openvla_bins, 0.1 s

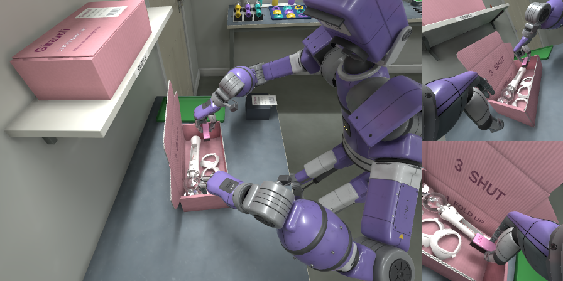R -25 -43 931, 3 68 73, -100 7 -3, 12, tips 15 25 125, 15 60 126, 7 45 63, -10 43 56. L 29 147 639, -8 50 86, 76 59 -27, 60, tips 14 -9 124, 21 -84 125, 4 -84 125, -13 -85 122. Base. Camera 1552, -6 -68 -73

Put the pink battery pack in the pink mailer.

129 137 135 128 128 128 0 128 128 128 128 128 128 128 128 128 128 128 128 128 128 128 128 128 128 159 128 128 128 128 128 128 128 128 128 128 128 128 128 128 128
